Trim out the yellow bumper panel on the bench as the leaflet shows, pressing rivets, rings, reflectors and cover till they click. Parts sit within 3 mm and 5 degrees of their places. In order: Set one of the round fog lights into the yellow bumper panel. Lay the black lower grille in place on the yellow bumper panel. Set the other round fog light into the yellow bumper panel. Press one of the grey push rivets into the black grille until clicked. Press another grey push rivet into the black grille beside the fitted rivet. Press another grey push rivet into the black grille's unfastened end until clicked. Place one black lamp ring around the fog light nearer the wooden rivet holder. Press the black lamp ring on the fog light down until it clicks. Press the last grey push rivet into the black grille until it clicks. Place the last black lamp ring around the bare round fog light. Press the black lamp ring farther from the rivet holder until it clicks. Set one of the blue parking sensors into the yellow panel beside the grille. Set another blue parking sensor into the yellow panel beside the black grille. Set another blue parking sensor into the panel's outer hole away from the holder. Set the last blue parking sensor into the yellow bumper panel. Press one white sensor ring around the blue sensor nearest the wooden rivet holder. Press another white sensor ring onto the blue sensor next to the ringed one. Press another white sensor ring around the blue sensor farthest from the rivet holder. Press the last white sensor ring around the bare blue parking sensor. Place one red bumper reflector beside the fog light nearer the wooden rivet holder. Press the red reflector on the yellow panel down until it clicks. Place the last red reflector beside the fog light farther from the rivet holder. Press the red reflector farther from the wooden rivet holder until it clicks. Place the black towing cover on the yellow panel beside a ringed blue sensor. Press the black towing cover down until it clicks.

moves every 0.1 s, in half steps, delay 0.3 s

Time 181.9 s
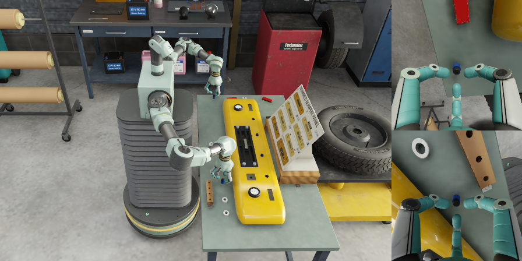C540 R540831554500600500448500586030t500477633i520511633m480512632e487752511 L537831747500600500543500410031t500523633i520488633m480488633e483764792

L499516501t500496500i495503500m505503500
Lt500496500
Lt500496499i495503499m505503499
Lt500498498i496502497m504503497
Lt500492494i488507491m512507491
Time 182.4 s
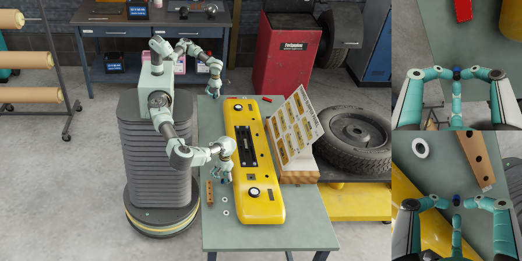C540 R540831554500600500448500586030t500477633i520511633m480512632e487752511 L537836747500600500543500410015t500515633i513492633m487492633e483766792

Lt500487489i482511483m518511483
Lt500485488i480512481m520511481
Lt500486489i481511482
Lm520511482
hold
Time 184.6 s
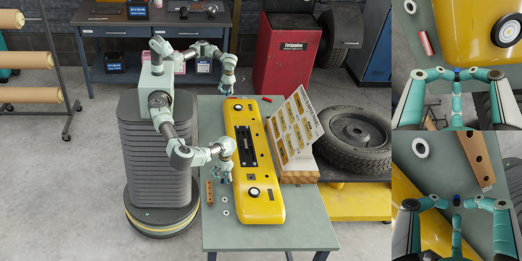C540 R540831554500600500448500586030t500477633i520511633m480512632e487752511 L558812718500600500543500410009t500513632i511494632m489494632e515761774

L599494357
L597500359
L588506372
L577512389
L560516414
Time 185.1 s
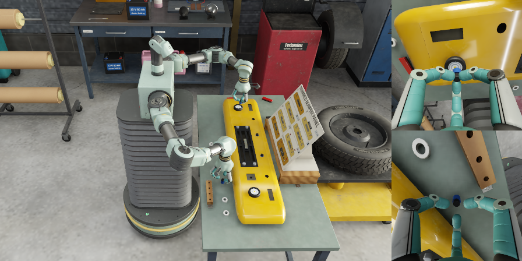C540 R540831553500600500448500586030t500477633i520511633m480512632e487752511 L577809691499600500543500410009t500513632i511494632m489494632e536758748

L541520440
L524516465
hold
hold
L499500501
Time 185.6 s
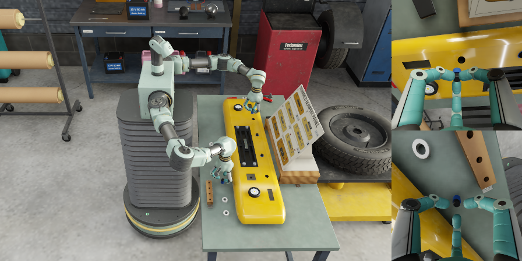C540 R540831553500600500448500586030t500477633i520511633m480512632e487752511 L592811670499600500543500410009t500513632i511494632m489494632e545757723

hold
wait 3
L496498504
hold
hold
hold
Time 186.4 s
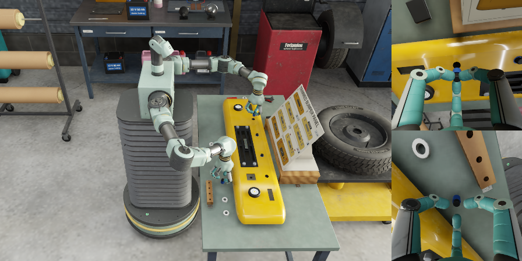C540 R540831553500600500448500586030t500477633i520511633m480512632e487752511 L594813668500600500543500410009t500513632i511494632m489494632e545758720

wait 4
L499512501
L499526501
L499536501
L499534501e501534487
L499530501500500500500e501532487
L499528501e498524493
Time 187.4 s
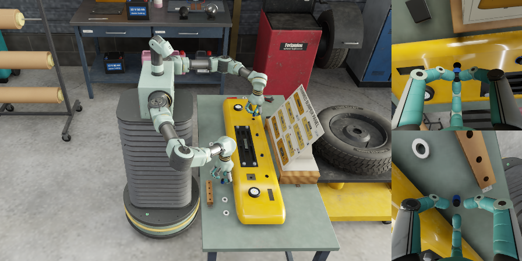C540 R540831553500600500448500586030t500477633i520511633m480512632e487752511 L593814668500600500543500410009t500513632i511494632m489494632e545759721

Re504498504 L497520503e501518490
Le500510494
L497504503
Lt500486491i481512482m519512482
hold
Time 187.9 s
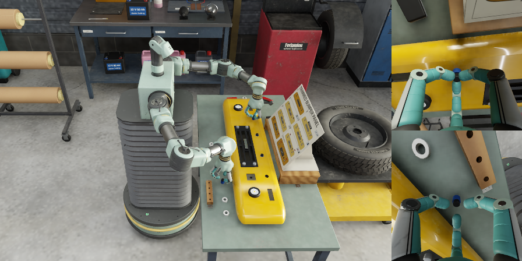C540 R540831553500600500448500586030t500477633i520511633m480512632e487753511 L594820668500600500543500410009t500513631i511494632m489494632e545764720

hold
L497514503
L497524503
L497534503
L497536503
